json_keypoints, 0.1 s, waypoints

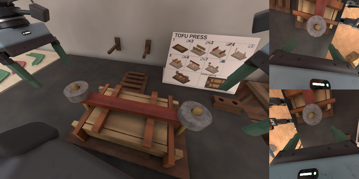R 425 -135 250, -4 17 -98, 99 14 -1, 106. L 361 360 246, 1 -19 -98, -99 -12 1, 106. Base. Head 22 46. Camera 230 30 419, 64 26 -72, 38 -93 0
{"right": {"points": [429.7, -155.7, 368.5, 362.6, -143.3, 251.2, 487.7, -126.2, 249.5]}, "left": {"points": [359.6, 382.8, 363.8, 298.3, 352.3, 246.9, 423.2, 368.0, 245.1]}, "base": [0.0, 0.0, 0.000], "head": [0.385, 0.803]}

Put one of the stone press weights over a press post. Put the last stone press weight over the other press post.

{"right": {"points": [436.0, -218.6, 386.7, 366.7, -188.1, 274.2, 491.7, -170.7, 272.7]}, "left": {"points": [353.8, 443.7, 379.3, 294.9, 394.0, 267.9, 419.8, 409.3, 266.1]}, "base": [-0.5, -0.2, 0.000], "head": [0.384, 0.804]}
